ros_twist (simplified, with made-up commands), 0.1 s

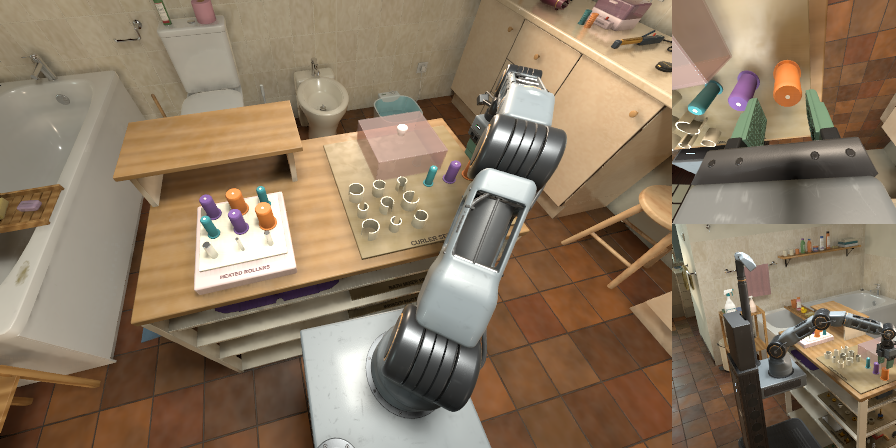R 523 -366 103, -1 1 -100, 4 -100 -1, 50. Base. Camera 11 151 620, 56 -12 -82, -20 -98 0

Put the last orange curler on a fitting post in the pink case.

twist: {linear: {x: 0.002, y: -0.006, z: 0.000}, angular: {x: 0.00, y: 0.00, z: 0.00}}
gripper: {position: 0.050}
cmd_vel: {linear: {x: 0.000, y: 0.000}, angular: {z: 0.00}}
